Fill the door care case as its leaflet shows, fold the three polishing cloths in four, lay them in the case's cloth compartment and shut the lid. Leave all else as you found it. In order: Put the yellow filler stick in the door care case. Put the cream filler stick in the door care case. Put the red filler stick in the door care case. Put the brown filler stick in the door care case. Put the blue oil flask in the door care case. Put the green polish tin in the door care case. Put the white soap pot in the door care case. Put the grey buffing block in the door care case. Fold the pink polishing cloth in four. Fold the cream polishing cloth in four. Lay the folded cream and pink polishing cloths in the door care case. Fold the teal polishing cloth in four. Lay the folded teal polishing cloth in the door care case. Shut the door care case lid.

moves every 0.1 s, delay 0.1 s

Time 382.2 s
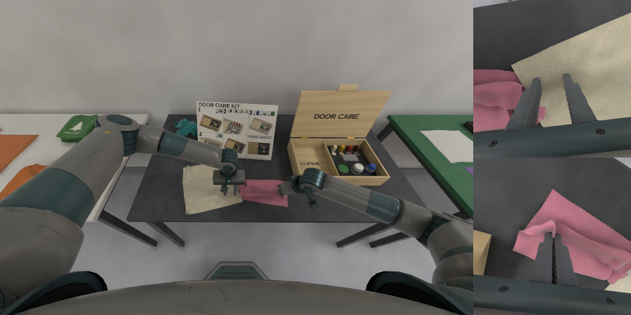C553 R553688342482594531405491471002e635616275 L492690340500600500400500500036e416584333 E500552

L499502499
hold
hold
hold
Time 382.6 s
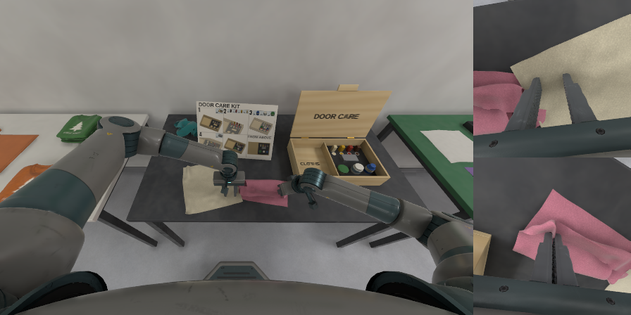C553 R553688342482594531405491471002e635616275 L492692340500600500400500500036e417585333 E500552

hold
L499500499
L499501499
hold
L500502498
L500502494
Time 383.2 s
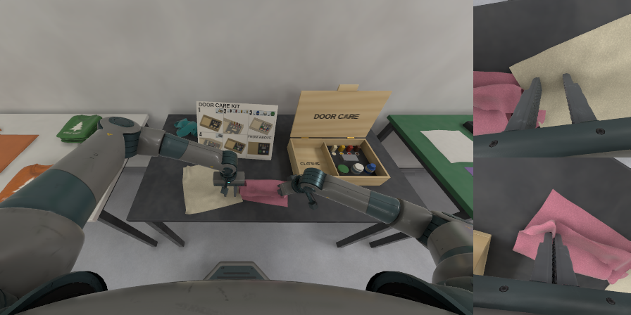C553 R553688342482594531405491471002e635616275 L492692340500600500400500500036e417586333 E500552

L499502489
L499502485
L498502484
L499502483
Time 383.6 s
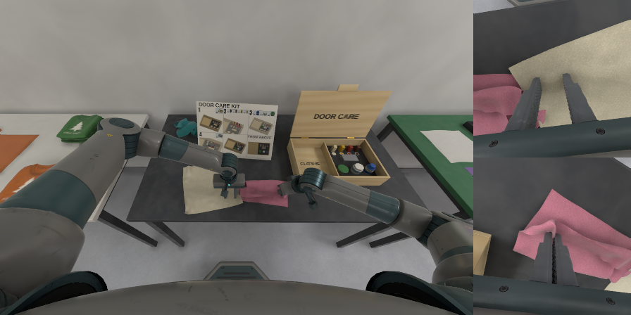C553 R553688342482594531405491471002e635616275 L492693337501600500400501500036e416586333 E500552

L498501483
L499501483
L498502485
L498502488
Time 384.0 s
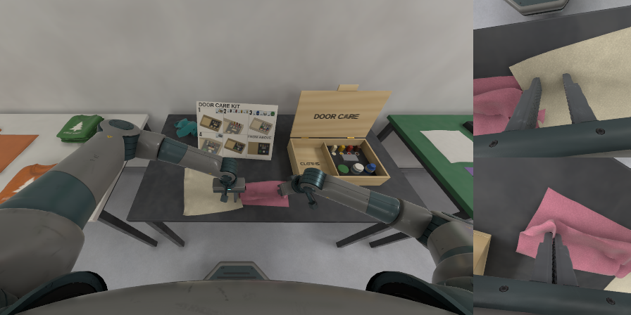C553 R553688342482594531405491471002e635616275 L492692333501600500400501500036e416587332 E500552

hold
hold
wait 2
R499497500499501499500
R499493501498501498500
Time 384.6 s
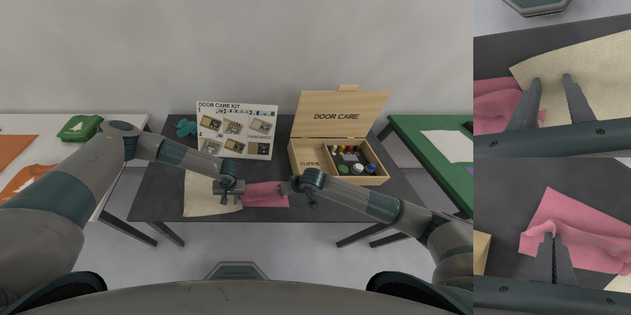C553 R553688342482594531405491471002e635616275 L492693331501600500400501500036e415588332 E500552

R499485503496503497500
R500478505494505495500
R501472507492506493500
R501468510490507492500
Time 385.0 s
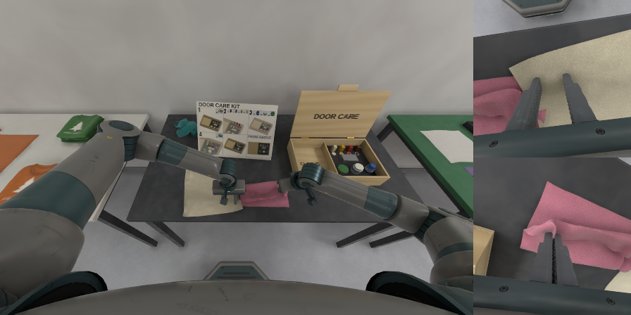C553 R553684343486595527404493475002e633615279 L492693331501600500400501500036e415588332 E500552

R500469514490508493500e478495536
R501472520490508494500
R501478526490509496500
R501482532490509497500
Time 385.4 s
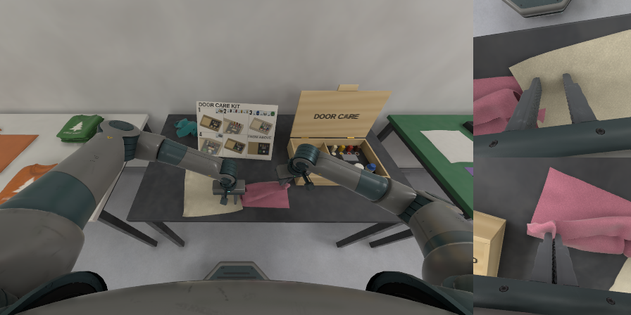C553 R553674348496598517401498483002e627613290 L492692331501600500400501500036e415588332 E500552

R501485536490510498500
R501487537491510498500
R502493537492509499500
R503499535494509499500
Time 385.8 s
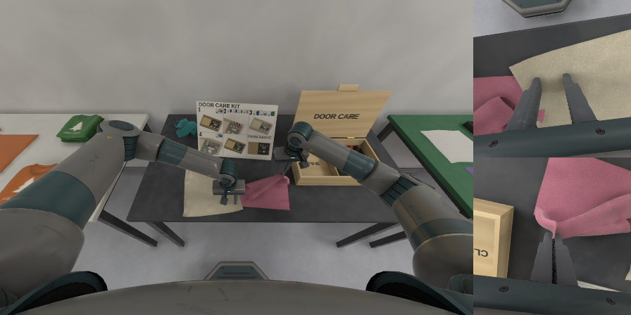C553 R554669360499600505400500494002e619609302 L492692330501600500400501500036e415588332 E500552

R505508533497508499500
R506514532499508499500e480502512
R507519531501507500500
R508521530501507500500
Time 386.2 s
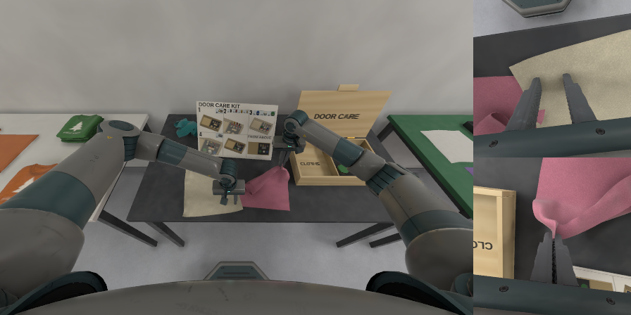C553 R555671372500600499400500504002e612608309 L492692330501600500400501500036e415588332 E500552

R507520528501506500500
R507518526501506499500
R504513519
R503508512501503499500
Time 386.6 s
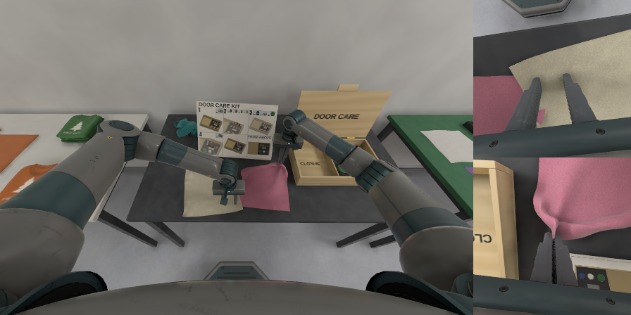C553 R558678382500600499401500512002e606608312 L492693330501600500400501500036e415588332 E500552

hold
R500500502501501500500
R500499500
hold
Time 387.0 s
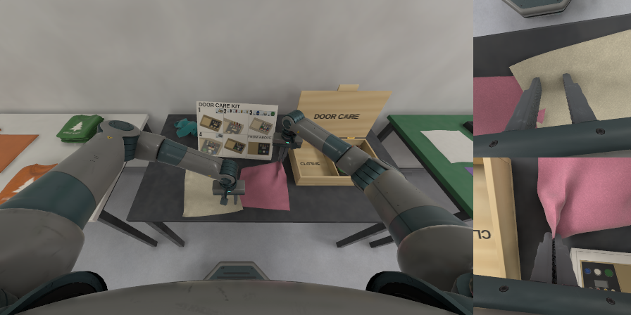C553 R559681385501600499401501514002e604608313 L492692330501600500400501500036e415588332 E500552

hold
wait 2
L499499499
L499497499500501501505
L499491501
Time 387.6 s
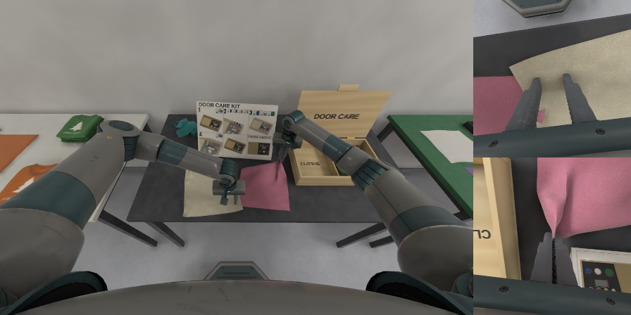C553 R559681385500600500401500514002e604609313 L492692330501600500400501500036e415588332 E500552

L500484503500501501503
L503479510
L506479518
L511483530
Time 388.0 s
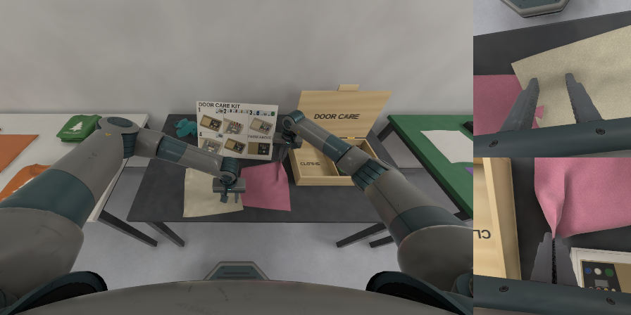C553 R559681385500600500401500514002e604608313 L493688331500600500400500501044e416585333 E500552

L515487539500500499500
L518490546500500498500
L519491549
L520491550500500498500
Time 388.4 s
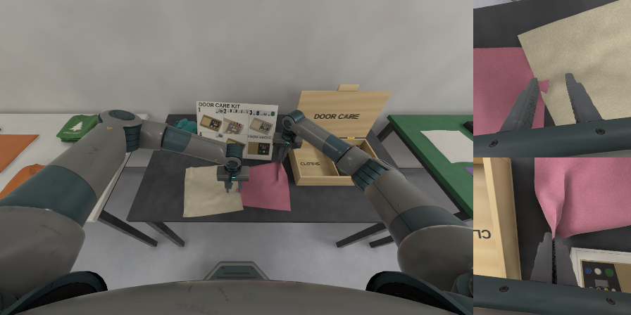C553 R559681385500600500401501514002e604608313 L497684344500600500400500501044e420581335 E500552

L520492550500500497500
L520492550
L519492550501500497500
L518492547
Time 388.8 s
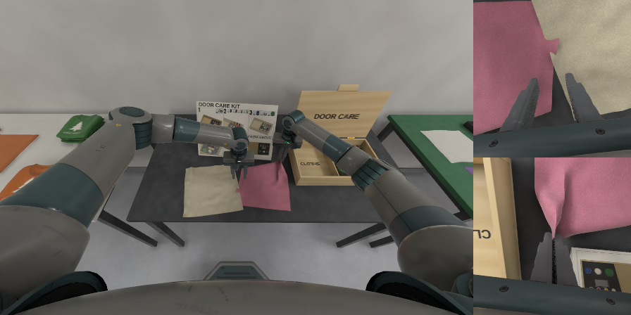C553 R559681385500600500401500514002e604608313 L504681361503600499400503501044e428580336 E500552

L515493541501500498500
L511494530
L506496518
L503497508501500499500
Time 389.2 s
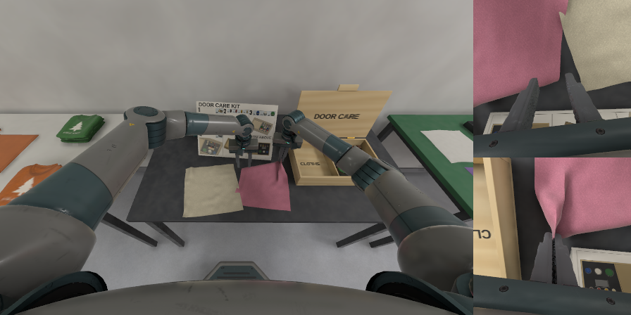C553 R559681385500600500401500514002e604608313 L510679376505600499400505501044e437580337 E500552

hold
L499499500
hold
hold
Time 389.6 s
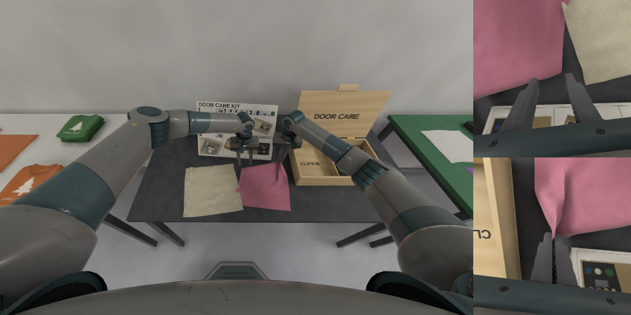C553 R559681385500600500401500514002e604608313 L511679378506600499400506501044e439580337 E500552

hold
L499500497
L500501494500501500500
L500505486501504501500
R500499499 L501508478501507502500
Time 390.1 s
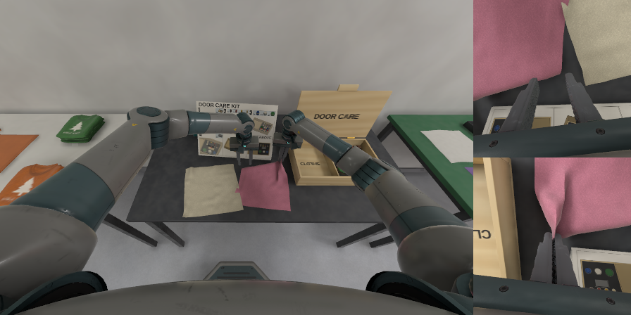C553 R559681385500600500401500514002e604608313 L511679378506600499400506501044e438580337 E500552

L502511471501509503500
R501499499 L502512468501510503500
L502514468500509503500
R501498499 L502514471500508503500
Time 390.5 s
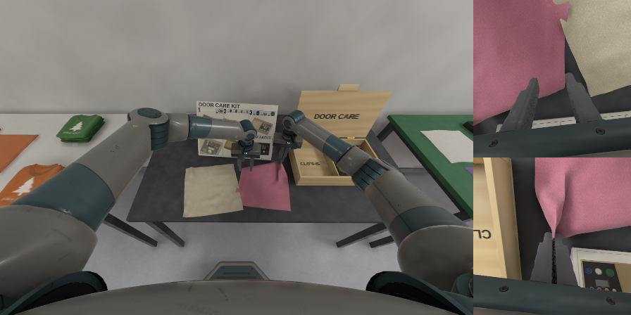C553 R559681385500600500401500514002e604608313 L511683369503600500401503511044e438581337 E500552

R501498499 L501515476500506502500
R501498499500500501500 L500515483
L499514488
R500499498 L499512492500501500500
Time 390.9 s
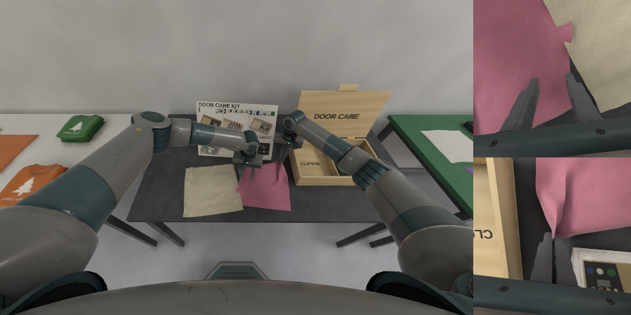C553 R560681385500600500401500514002e605608312 L512688361500600500402500518044e439584336 E500552

L499509495
hold
L499502498
hold
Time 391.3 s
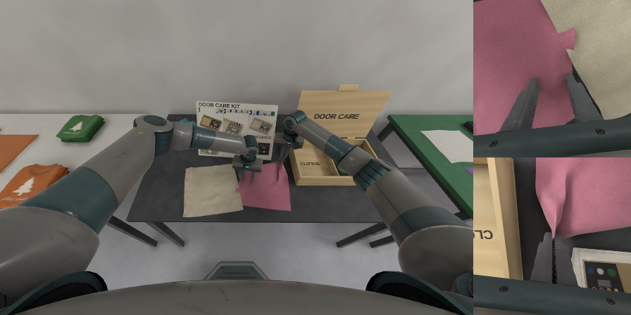C553 R560681385499600500401499514002e605608312 L512692359500600500402500519044e439586335 E500552

hold
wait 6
L499500499
L499501499
L500502499
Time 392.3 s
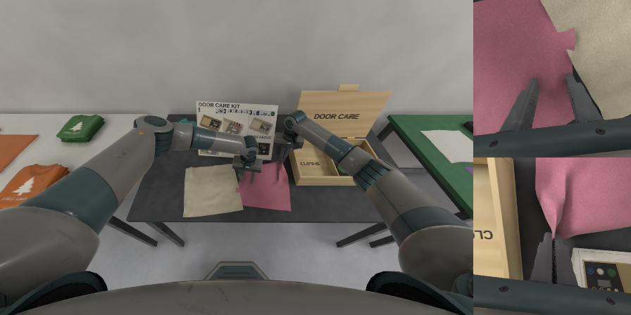C553 R560681385499600500401499514002e605608312 L512692359500600500402500519044e439587335 E500552

L500503499
L499503499500500500495
L499504498
L499503498
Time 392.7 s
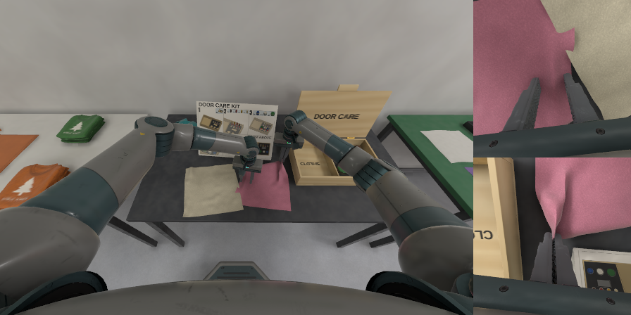C553 R560681385499600500401499514002e605608312 L512693360500600500402500519039e440587335 E500552

hold
L499502498500500500496
hold
R499498499
hold
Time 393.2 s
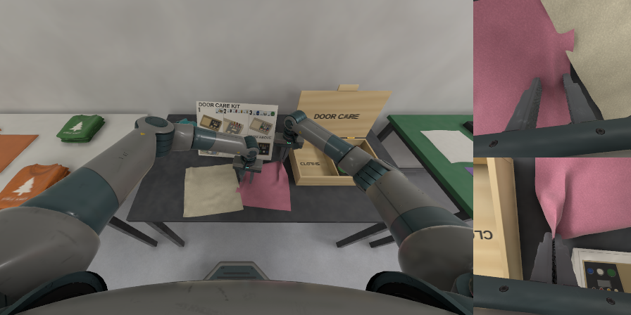C553 R560681385499600500401499514002e605608312 L512693360500600500402500519035e440587335 E500552

L499502498500500500496
hold
hold
hold
L499502499500500500496
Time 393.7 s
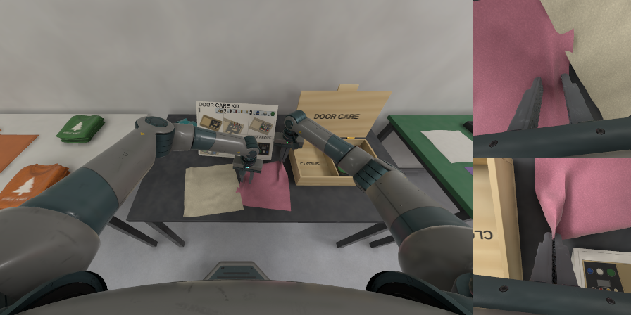C553 R560681385499600500401499514002e605608312 L512693360500600501402500519032e440587335 E500552

hold
hold
hold
L499502499500500499495
hold
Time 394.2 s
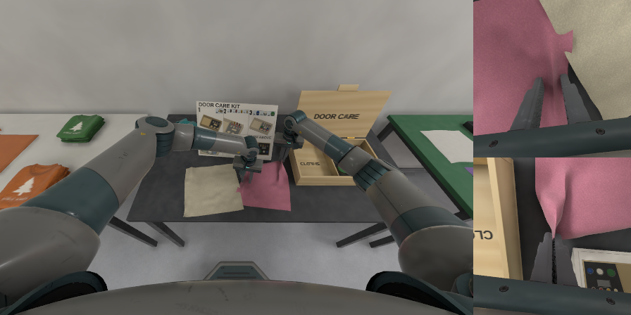C553 R560681385499600500401499514002e605608312 L512693360500600500402500519023e440587335 E500552

hold
L499502498500500500500
L499502498500500500496
hold
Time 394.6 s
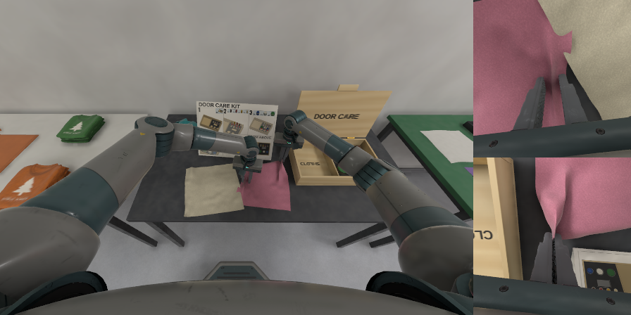C553 R560681385499600500401499514002e605608312 L512693360500600500402500519019e440587335 E500552

hold
hold
L499502498500500500496
hold
hold
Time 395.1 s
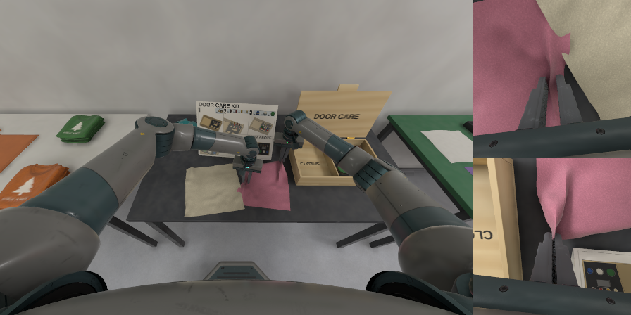C553 R560681385499600500401499514002e605608312 L512693360500600501402500519015e440587335 E500552

hold
L499502499500500500496
hold
hold
hold
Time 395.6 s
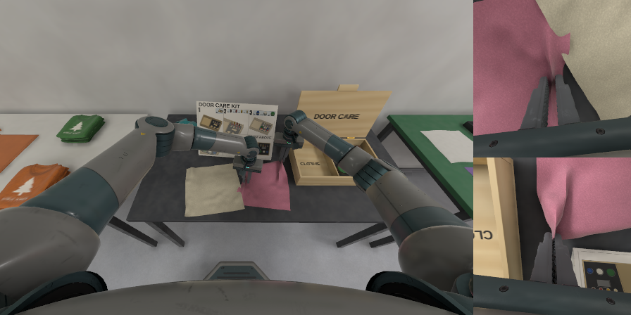C553 R560680385499600500401499514002e605608312 L512693360500600501402499519012e440587335 E500552

L499502498500500499494
L499502498500500499494
hold
L499502498500500500500
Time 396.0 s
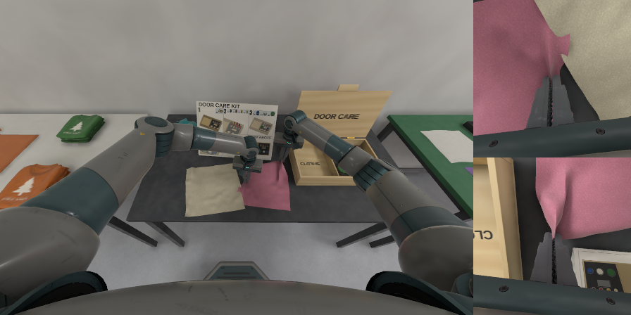C553 R560681385499600500401499514002e605608312 L512693360500600501402500519003e440587335 E500552

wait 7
L499501498
hold
L499502498500500500495
hold
hold
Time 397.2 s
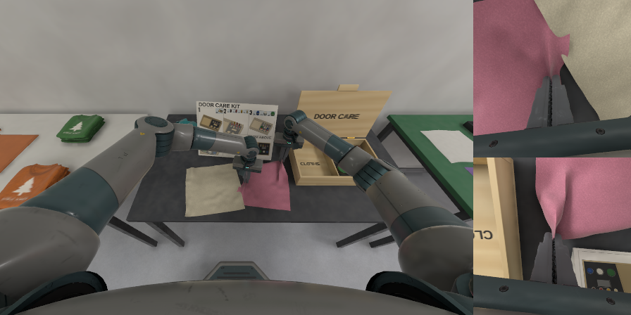C553 R560681385499600500401499514002e605608312 L512693360500600501402500519002e440587335 E500552

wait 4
R499498499 L499500498
R499497499 L499497498
R499494497 L498489498500499500500
R499491496 L498479498499498500500
R498488494 L498469497499497500500
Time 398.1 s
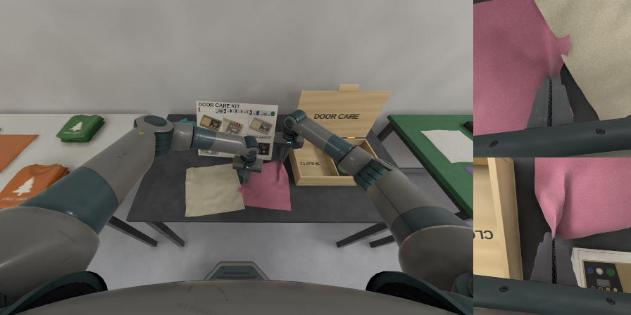C553 R560680384499600500401499514002e605608312 L512691359500600501402500518002e439586335 E500552

R498487493500500499500 L497465496499497500500
R498486493 L497463494500497500500
R498485493 L497465491500497500500
R498485493 L497466488499496500500
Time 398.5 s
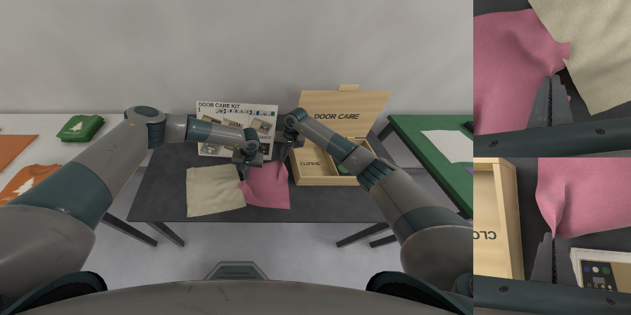C553 R559676382500600500401500514002e607607312 L512680358500600500401500515002e436580337 E500552

R498485493500500500500 L496469485499496500500
R498486493 L497472484499496500500
R498488494 L497477485500497500500
R498491495 L497483489
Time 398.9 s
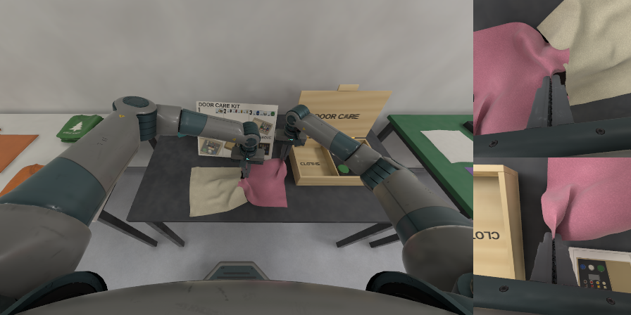C553 R559671380500600500401500514002e609606312 L511669354500600500401500510002e432573338 E500552

L498489493
hold
hold
L499499499500499500500
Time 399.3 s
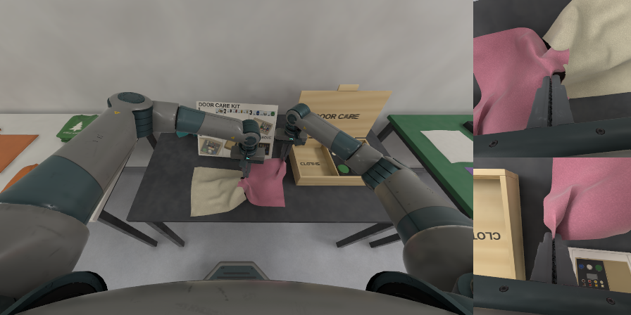C553 R559669380500600500401500514002e610605312 L511666352500600500400500509002e431571339 E500552

hold
hold
hold
hold
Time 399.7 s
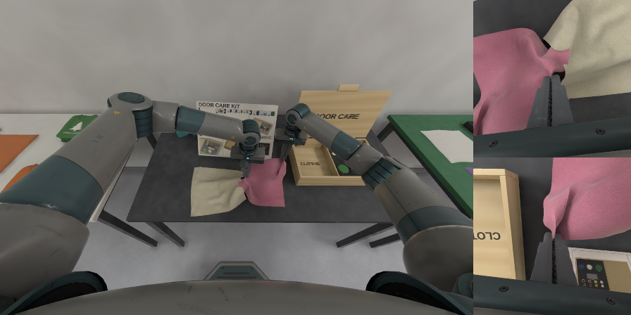C553 R559669380500600500401500514002e610605312 L511666352500600500400500509002e431571339 E500552

hold
R499499499501500499500
hold
L499499498
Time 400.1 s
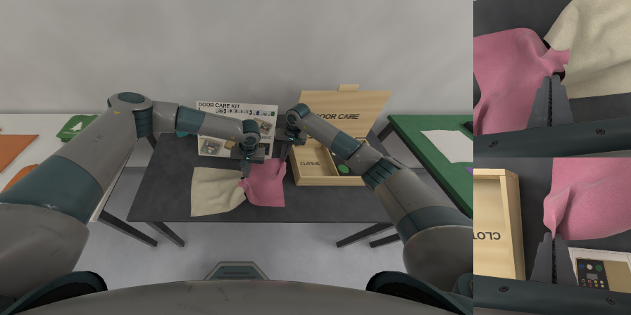C553 R558670380500600500401500514002e610605312 L511666352500600500400500509002e431571339 E500552

R500499498500500500500 L498499497
R499500495 L498499494
R499502491 L496499489
R498503487 L495499484
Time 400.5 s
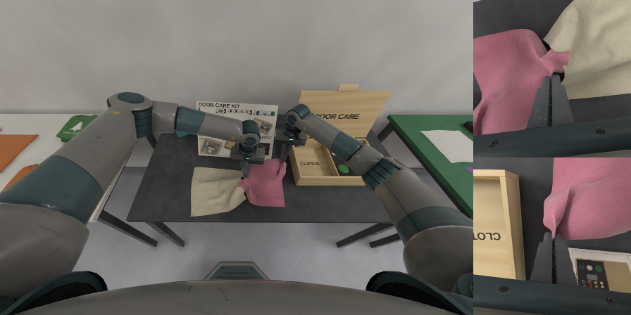C553 R558670379500600500401500514002e610605311 L510666351500600500400500509002e431571339 E500552

R498505484 L493500480
R497505483 L493500478
R497505484 L493500479
R498504486e502508493 L493500482
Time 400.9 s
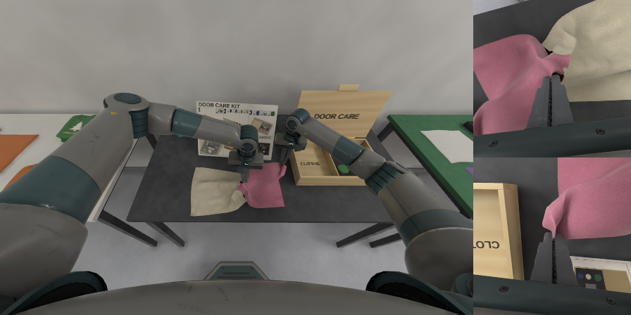C553 R558672374500600500401500514002e612607309 L509666344501600500400501509002e428571339 E500552

R499503490 L495500487499500501500
R499501494 L496500491
hold
hold
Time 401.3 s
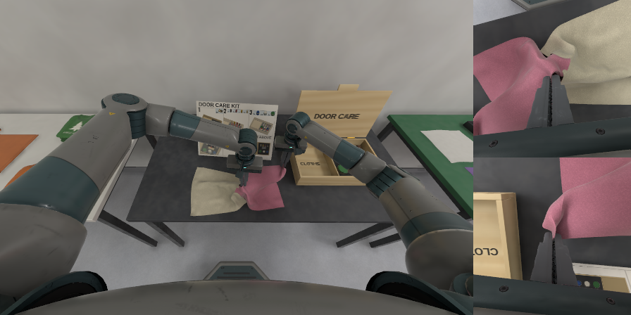C553 R557673371500600500401500514002e613609307 L507666341500600500400500509002e427571338 E500552

hold
hold
L499499499
R500499499
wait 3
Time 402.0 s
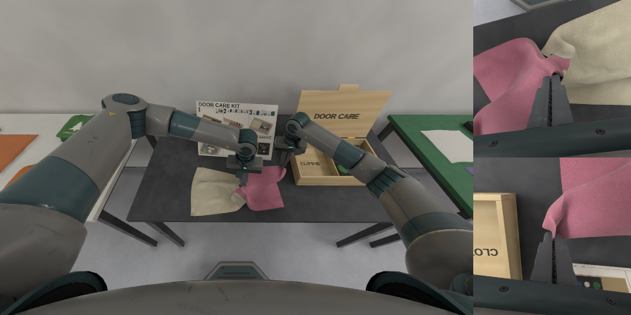C553 R557673371500600500401500514002e613609307 L507666340500600499400500509002e427571338 E500552

hold
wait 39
R500499501 L499499501
R500499503 L499499504
R500498509 L500498511500501500500
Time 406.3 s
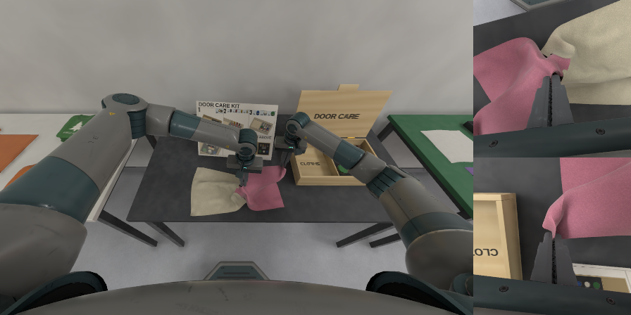C553 R557673371500600500401500514002e613609307 L507666341500600499400500509002e427571338 E500552

R501498515 L500498518
R502497521 L501497525501502500500
R502497524 L501497530501502500500
R501497526 L502497532501502500500
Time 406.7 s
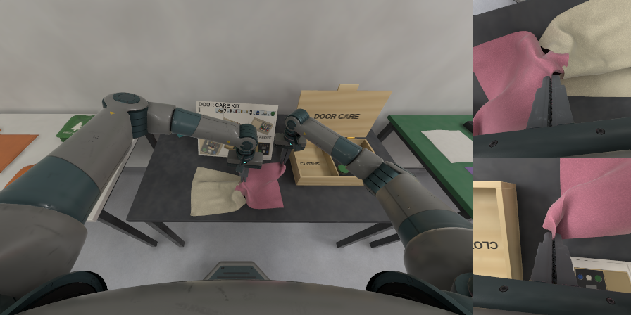C553 R558672377500600500401500514002e611608309 L508666347500600500401500511002e428571339 E500552

R501497525 L502497532501502500500
R501498522 L501500528
R500501515 L500504520501502500500
R499504506 L500512508
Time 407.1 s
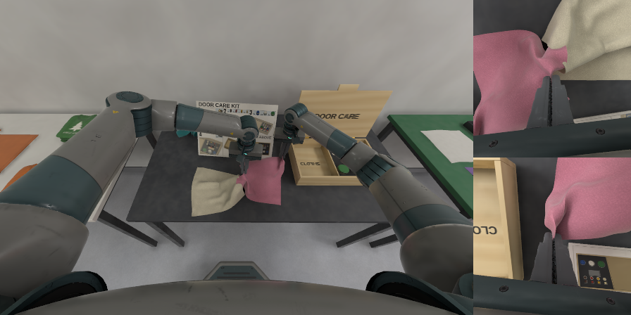C553 R558672385500600500401500514002e606605314 L509666357500600500401500513002e430570339 E500552

R497508497 L499519496
R495511491 L499525487
R495512488 L498527483
R495513487 L498527482
